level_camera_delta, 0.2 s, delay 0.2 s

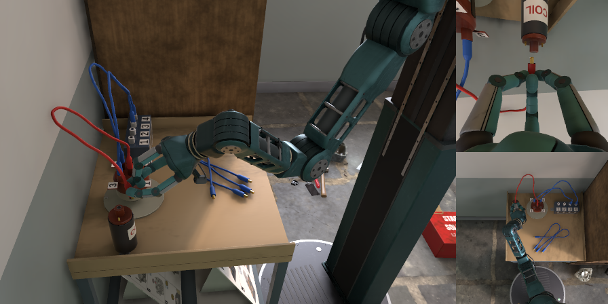R -171 526 551, -84 47 -28, 6 -43 -90, 10, tips 0 -14 153, 11 6 154, 12 -7 130. Base. Camera 705, 3 62 79, 100 -5 0

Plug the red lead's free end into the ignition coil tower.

R477505486500501500490t500514493i482490488m500500500 B500500500
